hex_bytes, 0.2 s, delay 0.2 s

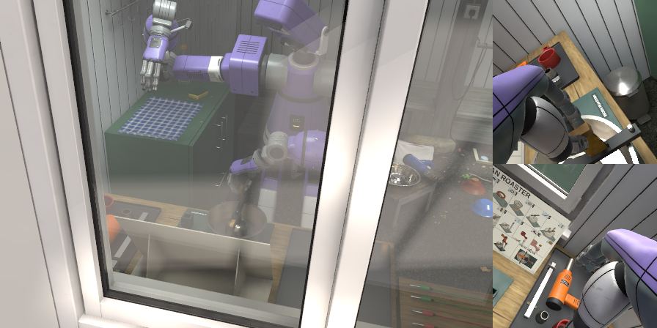R -246 611 1503, 0 100 0, -22 0 -98, 96, tips 15 -12 123, 21 106 124, 4 106 125, -13 107 122. L 26 916 1377, -3 100 7, 97 5 -25, 7, tips 15 -35 124, 21 -58 125, 4 -57 125, -12 -52 121. Base. Camera 1087, 2 51 86, 100 -5 0

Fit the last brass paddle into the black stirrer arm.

80080080080080080000080080080080080080080080080080080080080680C832800800800FFF800800800800800800800800800800800800800800800
